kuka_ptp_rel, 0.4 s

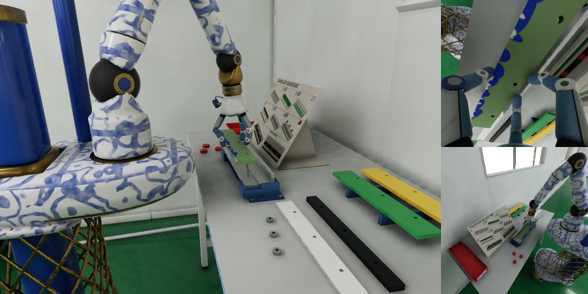R joints -30 22 0 129 -6 25 37, 385 176 117, 9 0 -100, 100 -2 9, 58, tips 0 -47 145, 25 20 142, -25 20 142. Torso joints 576. Base. Camera 176 -765 406, 15 94 -30, 98 -17 -4

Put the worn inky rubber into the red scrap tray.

PTP_REL {A1 -0.09, A2 0.15, A3 -0.02, A4 -0.17, A5 -0.03, A6 0.06, A7 0.09}
GRIP(42.9)
SET_index({index_x 1.0, index_y -0.1, index_z -0.1})
SET_middle({middle_x -1.1, middle_y -0.2, middle_z -0.1})
SET_base({forward 1.1, left 10.0, turn_left 0.00})
